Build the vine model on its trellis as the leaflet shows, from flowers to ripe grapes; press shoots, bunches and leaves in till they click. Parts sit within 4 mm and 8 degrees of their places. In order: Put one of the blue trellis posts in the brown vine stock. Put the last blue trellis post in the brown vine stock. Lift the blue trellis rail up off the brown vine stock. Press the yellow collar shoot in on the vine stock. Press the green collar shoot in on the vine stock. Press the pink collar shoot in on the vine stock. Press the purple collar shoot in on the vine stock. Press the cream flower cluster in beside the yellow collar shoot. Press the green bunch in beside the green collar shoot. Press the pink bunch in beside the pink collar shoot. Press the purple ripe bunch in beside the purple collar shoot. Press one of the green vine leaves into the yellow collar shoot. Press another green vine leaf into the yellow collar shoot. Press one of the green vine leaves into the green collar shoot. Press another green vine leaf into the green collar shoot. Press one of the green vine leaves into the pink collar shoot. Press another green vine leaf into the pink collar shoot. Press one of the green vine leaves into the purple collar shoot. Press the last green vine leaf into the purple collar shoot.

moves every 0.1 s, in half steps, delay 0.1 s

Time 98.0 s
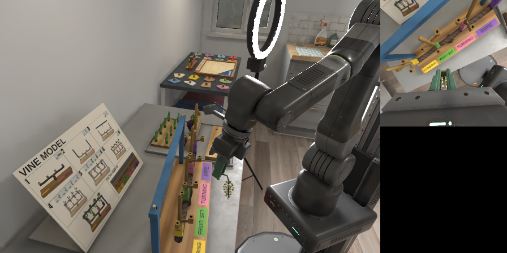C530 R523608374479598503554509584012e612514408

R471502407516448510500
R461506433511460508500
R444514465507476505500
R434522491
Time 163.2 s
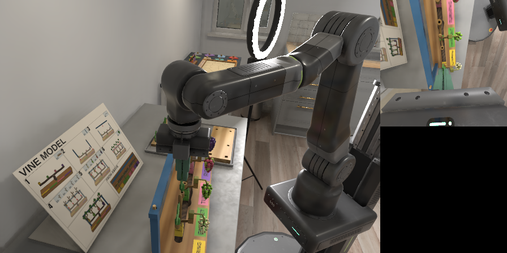C530 R500598361500600500599500488002e585521393

R502506502
R502508502
hold
hold
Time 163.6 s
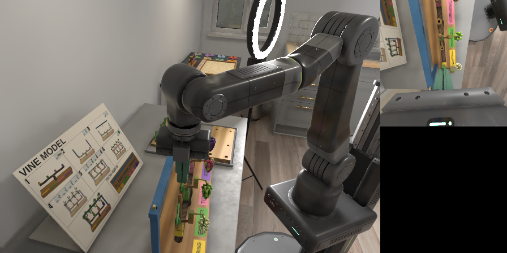C530 R500600361500600500599500488002e585521393

hold
R502508502
R502516502
hold
hold
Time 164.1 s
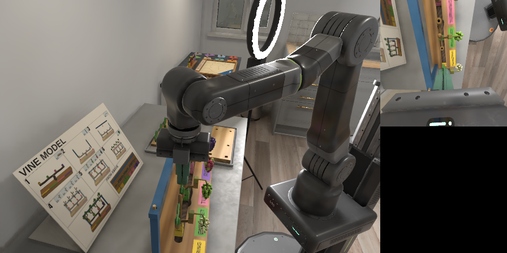C530 R500601361500600500599500488002e585521393

R502502502
R502498500
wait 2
R502500502
R502504502500500500520
hold
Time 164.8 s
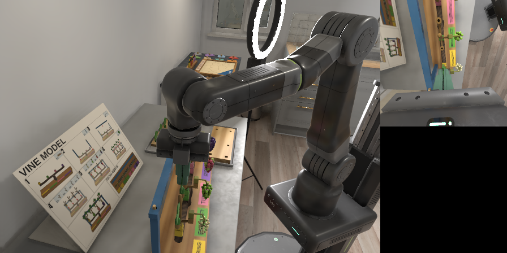C530 R500601361500600500599500488002e585521393

hold
R500504502500500500500
hold
R502498502
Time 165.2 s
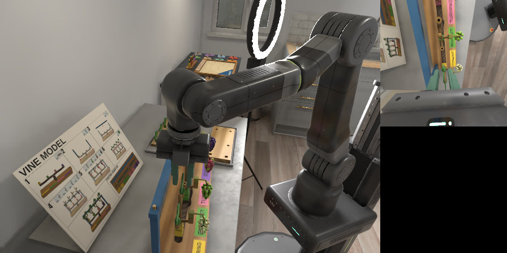C530 R500602362500600500599500488022e584521392

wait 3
R502482500
R502462502
R499440508
R493432521
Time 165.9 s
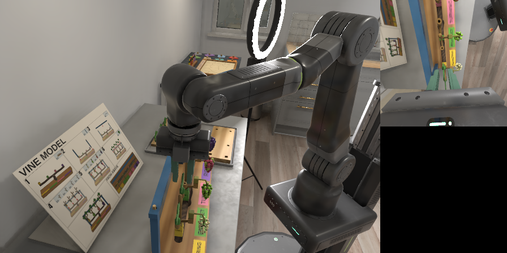C530 R500598361500600500599500488022e585521393

R481456548500502500500
R468490578
R456514604500502500500
R450524618500502500500
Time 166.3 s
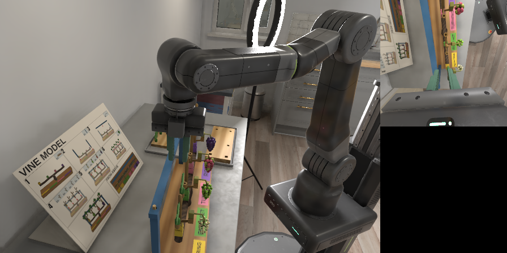C530 R495590374500600500599500487022e583521397

R449530624500504500500
R449532624
R451532625
R455534625502502502500
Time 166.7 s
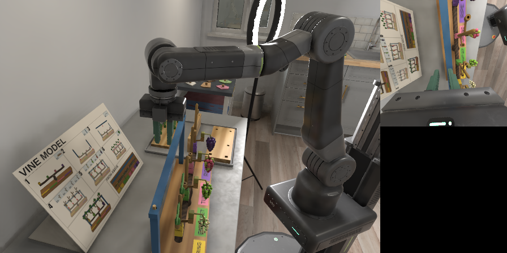C530 R485596396500600499599499485022e576523402

R460538626502504502500
R466542625
R470546624500502500500
R474548624
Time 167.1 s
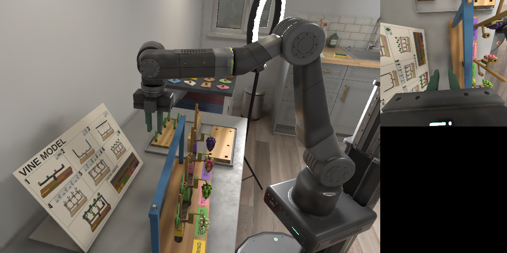C530 R475605427500600500599500483022e563529413

R479550623502504502500
R485554622502504502500
R489556621
R492560623500502500500
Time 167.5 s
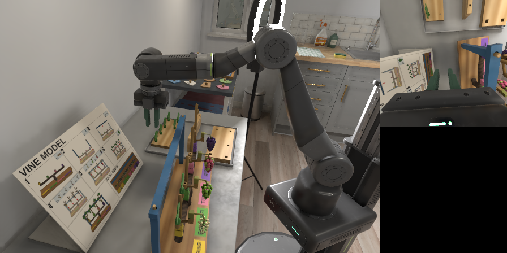C530 R470617453500600500598500481022e554536425

R494560623
R495560620502502502500
R497558616502504502500
R496560610
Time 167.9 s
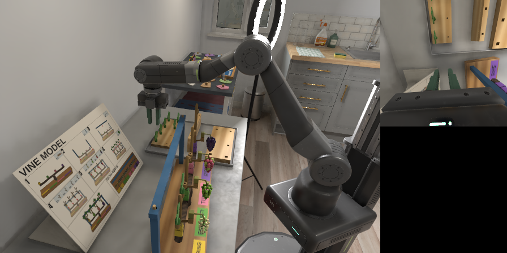C530 R469628476500600499598500480022e548543435

R498562587
R499562559
R500546526
R501530508
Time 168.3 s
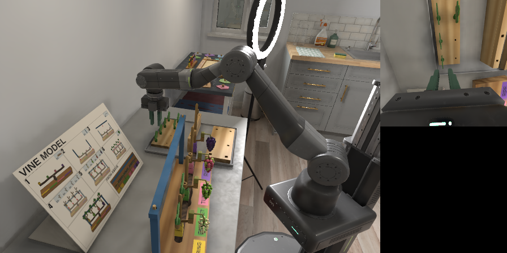C530 R468642495500600499598500478022e541554446

R502514500
hold
hold
R502498498500502500500
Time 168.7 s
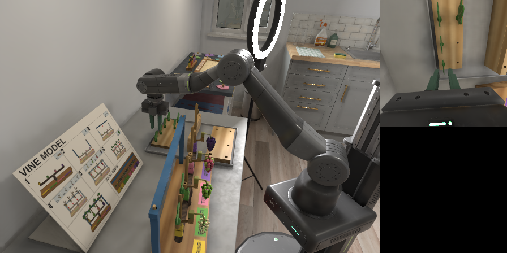C530 R468646497500600500598500479022e540556447

hold
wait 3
R502496498
hold
hold
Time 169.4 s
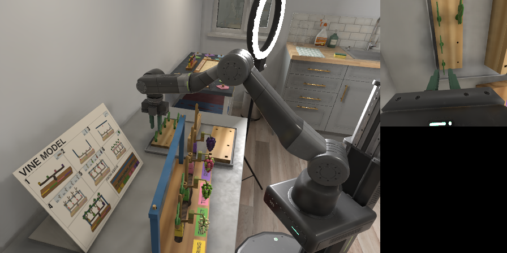C530 R468646496500600500597500478022e540556447

hold
R504508497
R504520497
R504534499
R502540500
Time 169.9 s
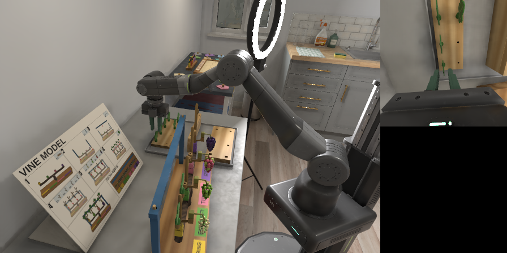C530 R468649496500600500597500478022e539557447

R502534500
R502522498
R502508500
hold
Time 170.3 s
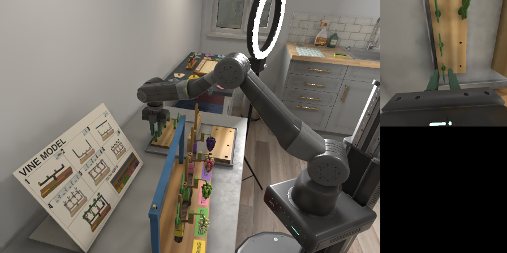C530 R468656496500600500597500478022e538559448

hold
R504498497500500500478
hold
hold
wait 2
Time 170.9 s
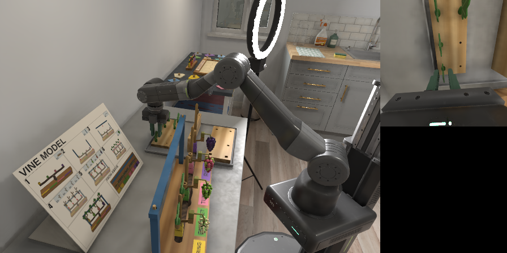C530 R468656496500600500597500478005e538560448

hold
hold
hold
R502484500
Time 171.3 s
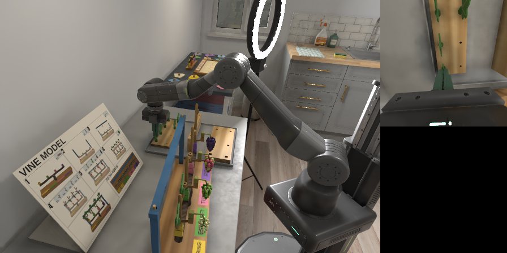C530 R468656496500600500597500478002e538560448

R502468500
R503444493
R507426483
R512412451500498500500
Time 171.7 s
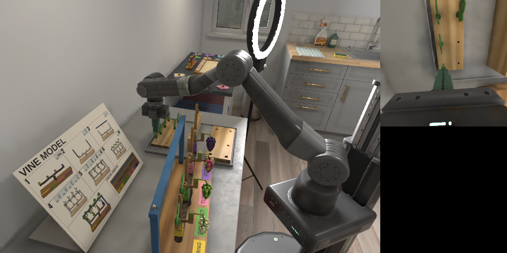C530 R468646495500600500597500478002e541555446

R519410420
R524414397500498500500
R527420390500498500500
R526424388500498500500
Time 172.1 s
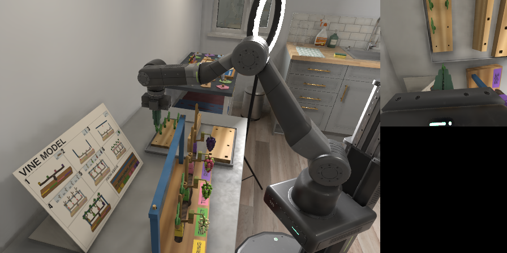C530 R472628475500600500598500479002e551540434

R526424388500498500500
R526424388498496498500
R527422390
R527422390500498500500
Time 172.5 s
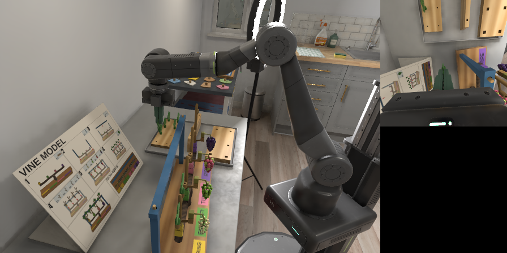C530 R477612452500600500598500481002e562530422

R528424388500498500500
R528426386
R530428388498498500500
R536434387498496500500
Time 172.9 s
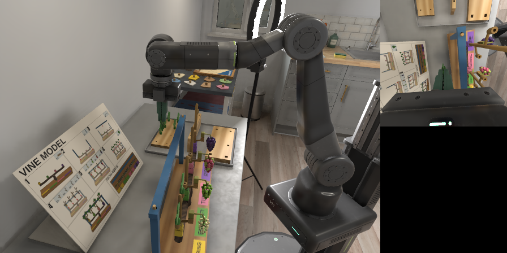C530 R483596428500600500598500483002e574523412

R544440383
R550448382500498498500
R556456382500496500500
R564470384
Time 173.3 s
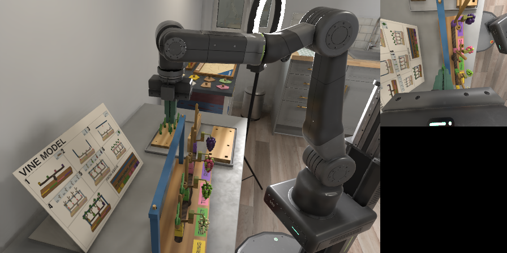C530 R491586406500600501599500485002e582520407

R571480387498496500500
R570494395
R564510407498498498500
R537540431
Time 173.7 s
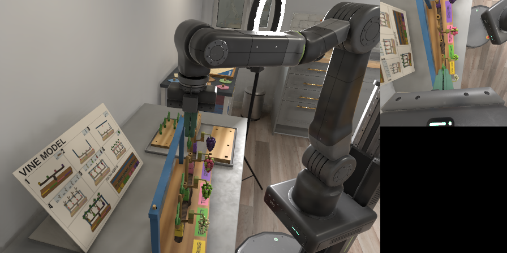C530 R507584380499600500599501487002e597516403

R509564456
R485574480
R477566496500498500500
R480548501
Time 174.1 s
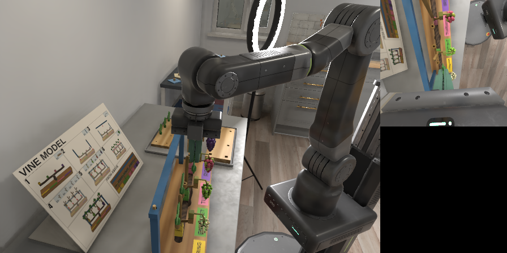C530 R506598374500600500599500488002e592518399

R486530502
R494514503
hold
hold
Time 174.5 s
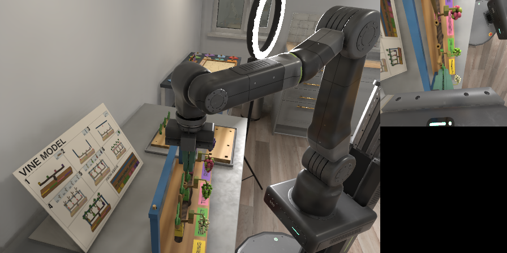C530 R504602375500600500599500488002e590519398

hold
hold
hold
R500500502
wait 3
R494502503
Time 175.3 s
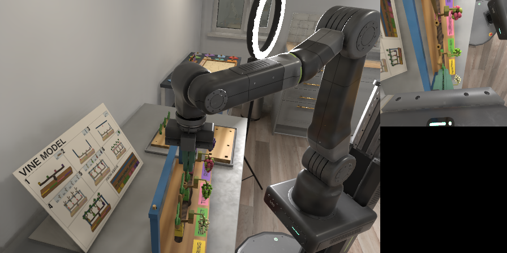C530 R503602375500600500599500488002e589519398

R490504504
R492504501
R498502500
R502502500
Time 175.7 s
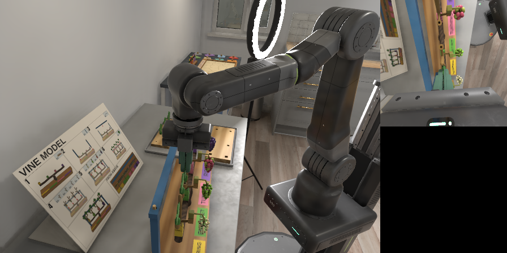C530 R502603375500600500599500488002e588519398

R502504502
R502506502
R502508502
hold
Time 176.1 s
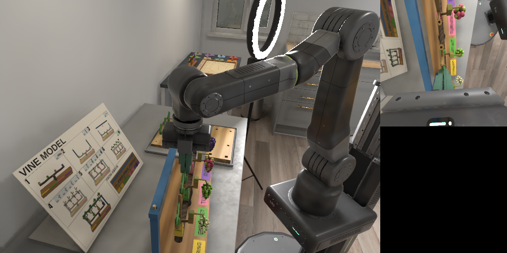C530 R502605375500600500599500488002e588519398

hold
hold
R502508500
R502514500
R502512502
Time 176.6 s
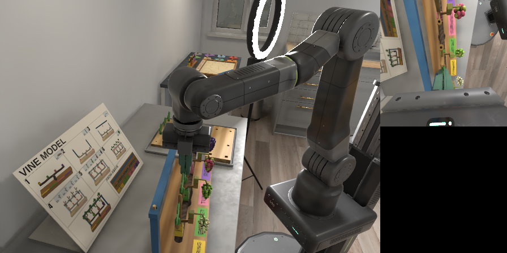C530 R502606375500600500599500488002e587519398

hold
hold
R502502502
R502498502
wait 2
R502500502
R502502502500500500520
R502504502
hold
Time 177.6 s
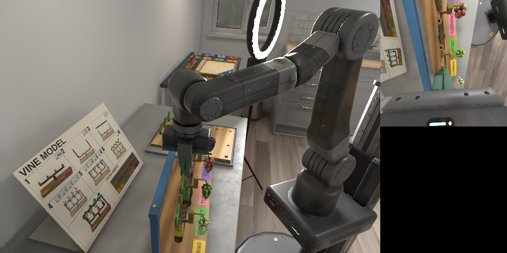C530 R502607375500600500599500488002e587519398

hold
hold
hold
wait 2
R502482500
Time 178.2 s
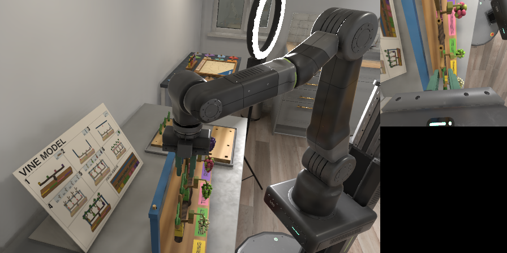C530 R502607375500600500599500488022e587519398

R500462502
R499440508
R498428523
R489446555500502500500
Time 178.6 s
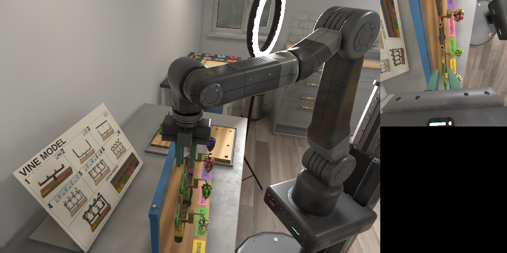C530 R501598376500600500599500488022e588519398

R480474588
R472494614500502500500
R468502627500502500500
R467506631500504500500
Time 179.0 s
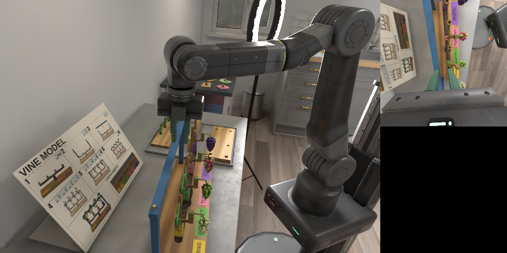C530 R496593399500600499599500486022e587519405

R467506633
R471508632
R473512632502502502500
R475518632502504502500
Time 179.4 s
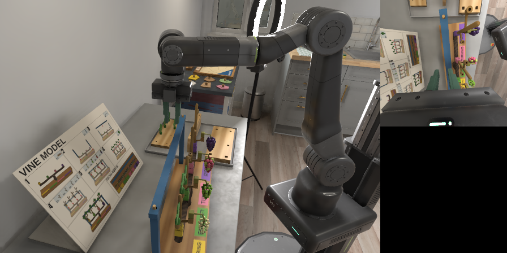C530 R489595428500600499599500485022e579521412

R479526631
R485532630502502500500
R491538629502502500500
R494544627
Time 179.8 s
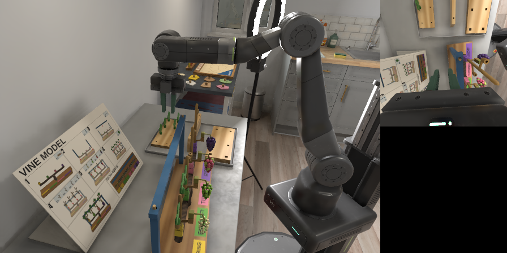C530 R485602456500600500599500483022e570526422

R498548624500504502500
R501554621
R505560621
R509564618502502500500
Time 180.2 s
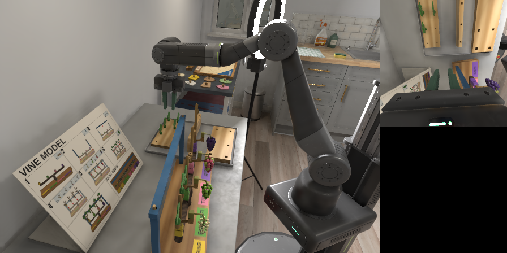C530 R485614482500600499598500481022e561533435

R511564618
R511564616502502500500
R511564616
R510564614502502502500
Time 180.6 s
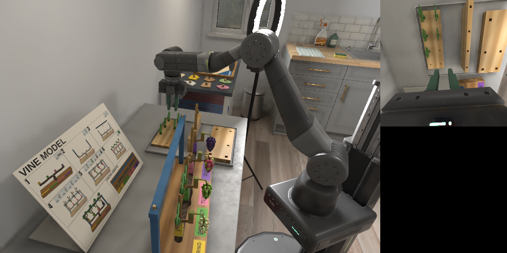C530 R486626504500600499598499480022e556540446

R509564608
R507564582500502502500
R505562554500502500500
R504548526
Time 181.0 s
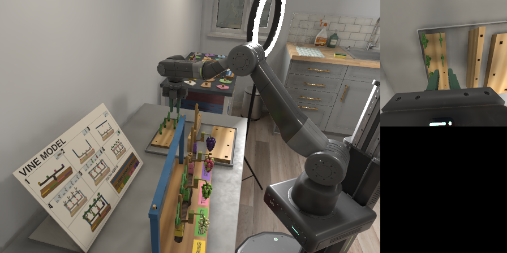C530 R488642526500600499598500478022e549555462

R503532508
R502512500
R502502498
hold
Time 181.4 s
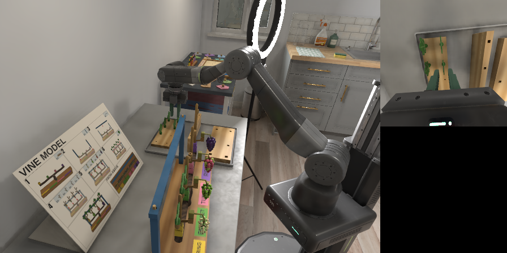C530 R488646527500600500598500478022e548557463

hold
hold
hold
R502498498
R501498496
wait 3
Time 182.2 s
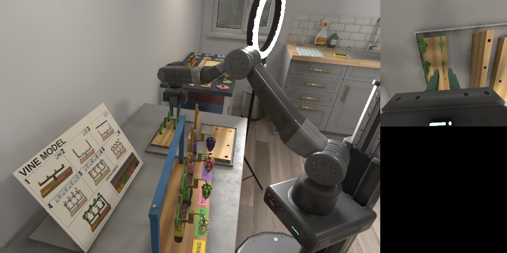C530 R488646527500600500598500478022e548557463

R502508500
R502520500
R502534500
R502542500
R502536500
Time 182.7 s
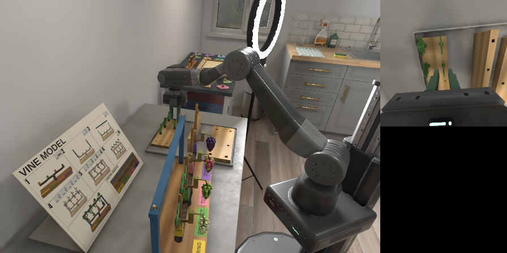C530 R488650527500600500598500478022e547558464

R502520500
R504508499
hold
hold
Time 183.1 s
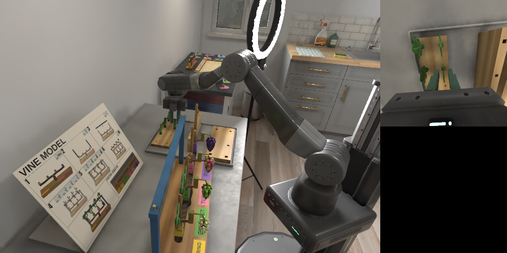C530 R488656527500600500598500478022e546560465

R502498498500500500478
hold
hold
hold
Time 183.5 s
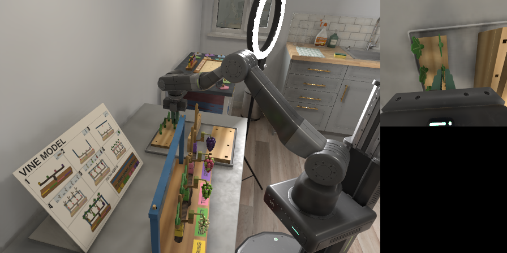C530 R488656527500600500598500478002e546561465

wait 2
R502484500
R502468498
R505444493
R512424484
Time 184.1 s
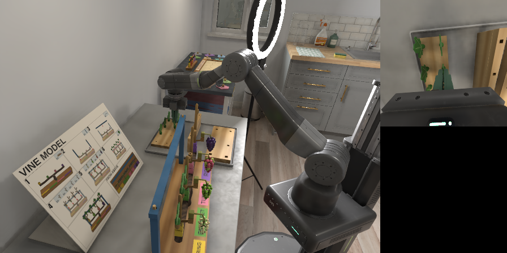C530 R488652527500600499598500478002e548558463

R527410457
R545410426500498500500
R556412408
R561418401500498500500
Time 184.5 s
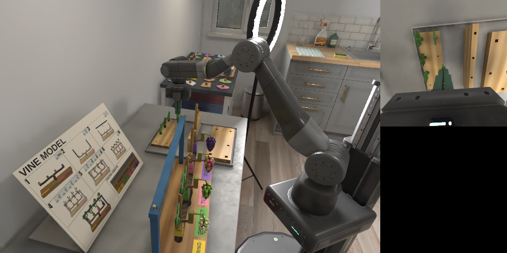C530 R493636518500600500598500479002e555546456

R563422401
R561422399500498498500
R559422399500496498500
R558424397
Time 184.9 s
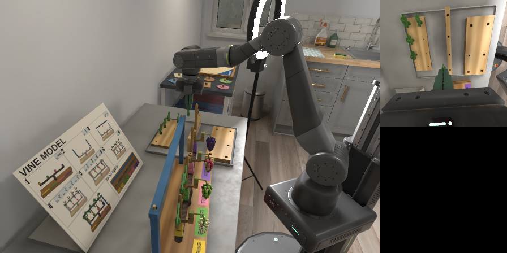C530 R505619497500600501598501480002e571528440

R554428394498498498500
R549430389498498498500
R540436382498498500500
R530442376498498500500
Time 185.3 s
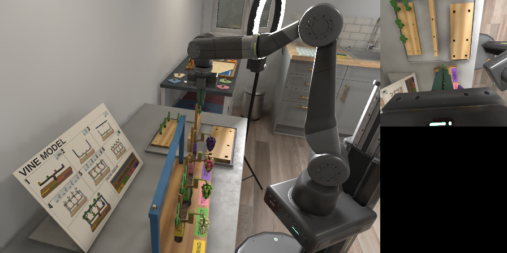C530 R516604475500600500598500482002e590518425

R522450371500498500500
R513454368500496498500
R503462366
R494470363498498500500
